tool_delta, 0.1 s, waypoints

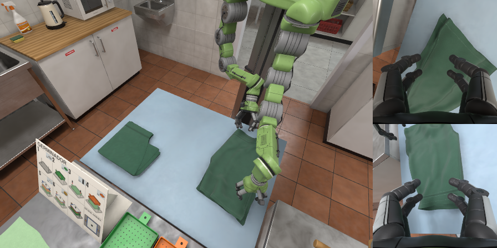R 338 824 657, -16 73 -67, -68 41 61, 56, tips 18 -36 147, 18 36 146, -18 36 146, -18 -36 146. L 284 852 293, -1 100 -5, -100 -1 4, 55, tips 18 36 146, 18 -36 146, -18 -36 147, -18 36 146. Base. Camera 1764, 0 77 64, 100 -1 0

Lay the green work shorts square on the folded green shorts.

R500500500500500500501t500500500i500500500m500500500r500499500 L500500500500500500501t500500500i500500500m500500500r500500500 B500499500
